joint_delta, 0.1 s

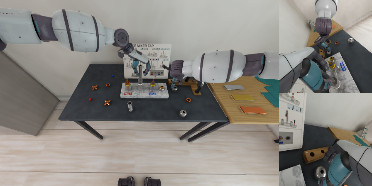R joints 119 47 -118 106 49 -82 121, 740 -292 852, 1 -1 -100, 63 -77 2, 60, tips 21 18 153, 34 98 154, 9 99 155. L joints 128 35 -113 97 118 -40 -33, 721 -1 983, 0 0 -100, -17 99 0, 31, tips 21 -32 153, 34 -84 154, 9 -83 154. Torso joints 456. Base. Head 1 52. Camera 204 2 1407, 62 1 -78, 2 -100 0

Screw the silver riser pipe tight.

R501500500501500499500499t500500500i500500500m500500500 L563491419544426594693499t500500500m500500500 T499 B500500500
